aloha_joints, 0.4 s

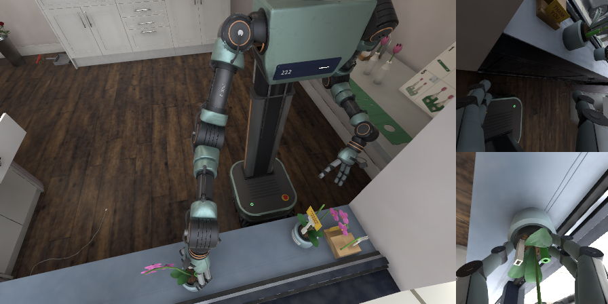R joints 27 23 64 7 -81 -40, 580 -487 72, 16 -25 -95, 86 51 1, 55, tips 0 -39 146, 12 33 146, -12 34 147. L joints -29 8 115 45 -63 90, 340 134 45, 36 -57 -73, -1 -79 61, 126, tips 0 75 145, 12 -74 147, -12 -74 147. Torso joints 768. Base. Camera 731 -401 844, -61 13 -78, 21 98 -1
[-0.509, 0.146, 2.014, 0.793, -1.103, 1.567, 1.00, 0.000, 0.075, 0.145, 0.012, -0.074, 0.147, -0.012, -0.074, 0.147, 0.472, 0.400, 1.113, 0.128, -1.411, -0.696, 0.44, 0.000, -0.039, 0.146, 0.012, 0.033, 0.146, -0.012, 0.034, 0.147, 0.768, 0.000, 0.000, 0.000]

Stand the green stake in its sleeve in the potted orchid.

[-0.509, 0.146, 2.014, 0.792, -1.103, 1.567, 1.00, 0.000, 0.075, 0.145, 0.012, -0.074, 0.147, -0.012, -0.074, 0.147, 0.473, 0.400, 1.113, 0.127, -1.411, -0.696, 0.57, 0.000, -0.046, 0.146, 0.012, 0.044, 0.146, -0.012, 0.044, 0.147, 0.768, 0.000, 0.000, 0.000]
